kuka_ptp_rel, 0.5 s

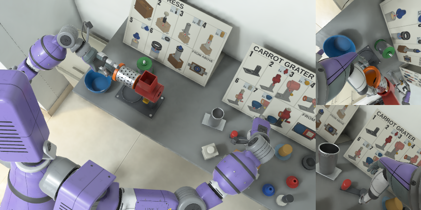R joints 70 60 -23 58 75 -68 -25, 566 -533 84, 3 4 -100, 99 11 4, 80, tips 15 -1 125, 24 95 126, 6 94 125, -10 40 66. L joints 65 32 -29 101 92 -85 136, 491 20 163, -1 -100 0, 0 0 100, 66, tips 14 -8 124, 24 -88 125, 7 -89 125, -10 -43 55. Torso joints 468. Base. Camera 85 -427 1369, 29 19 -94, 52 -85 -1

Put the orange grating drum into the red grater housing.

R: PTP_REL {A1 1.94, A2 -0.97, A3 -1.09, A4 -4.64, A5 -2.18, A6 0.13, A7 -2.64}
R: GRIP(80.2)
L: PTP_REL {A1 0.02, A2 -0.02, A3 -0.01, A4 -0.06, A5 -0.01, A6 -0.01, A7 -0.03}
L: GRIP(51.2)
